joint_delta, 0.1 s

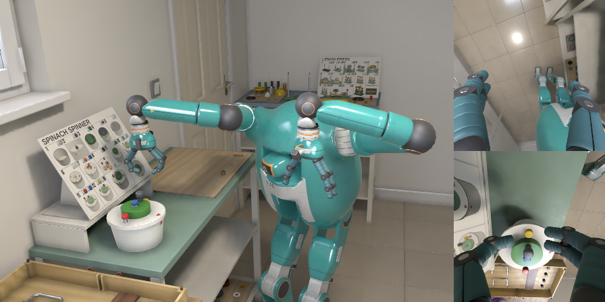R joints 135 -6 106 89 77 101 4, 525 -288 197, 0 4 -100, -52 86 3, 44, tips 0 -31 130, 12 29 131, -12 30 131. L joints 110 87 -57 117 -64 105 -28, 390 260 234, 0 0 -100, 0 -100 0, 126, tips 0 75 145, 12 -74 147, -12 -74 147. Torso joints 432. Base. Camera 1445 889 775, -71 -62 -33, -65 76 -5

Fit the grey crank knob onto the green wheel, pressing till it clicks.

R540506518561450482446499t500501500i500500500m500500500 L501500500500500500500500 B500500500
